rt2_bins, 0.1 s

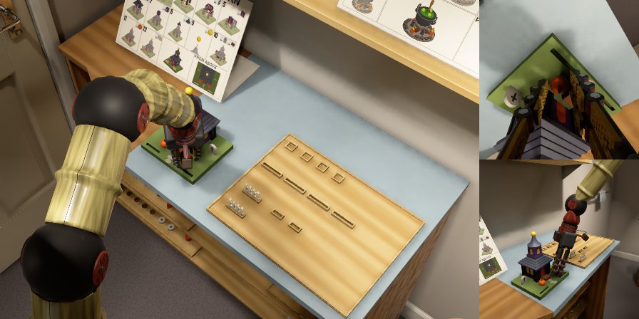R 705 69 43, 27 13 -95, -44 90 0, 33. Base. Camera -185 -347 1305, 58 18 -80, 29 -96 0

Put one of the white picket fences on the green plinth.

0 126 126 136 128 128 128 176 128 128 128
